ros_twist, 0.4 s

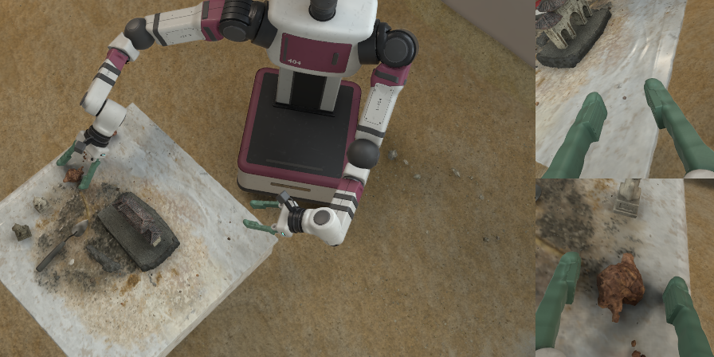R 461 -604 22, 64 -46 -62, -59 -81 -1, 84. L 512 -88 79, -12 -89 -43, -99 14 -2, 40. Camera 1167 -10 1785, -41 -3 -91, -17 98 4

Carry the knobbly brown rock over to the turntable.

right_twist: {linear: {x: 0.001, y: 0.001, z: 0.000}, angular: {x: 0.00, y: 0.00, z: 0.00}}
right_gripper: {position: 0.039}
left_twist: {linear: {x: 0.000, y: 0.000, z: 0.000}, angular: {x: 0.00, y: 0.00, z: 0.00}}
left_gripper: {position: 0.040}
